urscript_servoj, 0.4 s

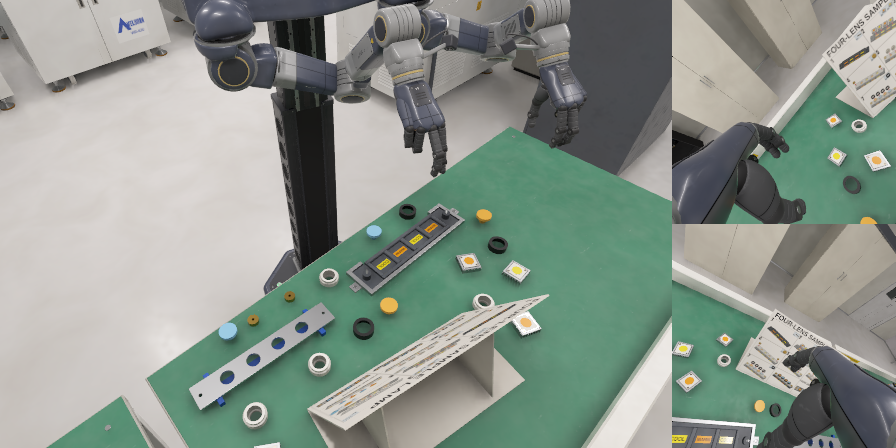R joints -85 72 46 96 -73 -97 3, 421 83 377, 0 0 -100, 100 0 0, 96, tips 15 -12 123, 23 106 124, 6 106 125, -10 41 66, -21 39 59. L joints 83 75 -59 109 73 -89 16, 437 378 352, -1 0 -100, -100 1 1, 63, tips 15 -8 124, 24 -85 126, 6 -86 125, -10 -40 66, -22 -39 60. Torso joints 659. Base. Camera 1013 -328 906, -65 24 -72, 38 93 -3
servoj([-1.4755, 1.2544, 0.7989, 1.6781, -1.2725, -1.6906, 0.0460]) # right
rq_move(0) # right
set_thumb([0.015, -0.012, 0.123]) # right
set_index([0.023, 0.106, 0.124]) # right
set_middle([0.006, 0.106, 0.125]) # right
set_ring([-0.010, 0.041, 0.066]) # right
set_little([-0.021, 0.039, 0.059]) # right
servoj([1.4489, 1.3067, -1.0228, 1.9068, 1.2744, -1.5568, 0.2829]) # left
rq_move(88) # left
set_thumb([0.015, -0.008, 0.124]) # left
set_index([0.024, -0.085, 0.126]) # left
set_middle([0.006, -0.086, 0.125]) # left
set_ring([-0.010, -0.040, 0.066]) # left
set_little([-0.022, -0.039, 0.060]) # left
set_torso([0.659])
set_base([0.000, 0.000, 0.0000])

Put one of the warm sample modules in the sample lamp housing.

servoj([-1.4750, 1.2573, 0.7974, 1.6765, -1.2744, -1.6924, 0.0455]) # right
set_middle([0.005, 0.106, 0.125]) # right
set_little([-0.020, 0.038, 0.060]) # right
servoj([1.3053, 1.1859, -1.2113, 1.8260, 1.0376, -1.3828, 0.3350]) # left
rq_move(94) # left
set_thumb([0.015, -0.009, 0.124]) # left
set_middle([0.006, -0.084, 0.125]) # left
set_ring([-0.010, -0.040, 0.065]) # left
set_little([-0.021, -0.039, 0.059]) # left
set_torso([0.658])
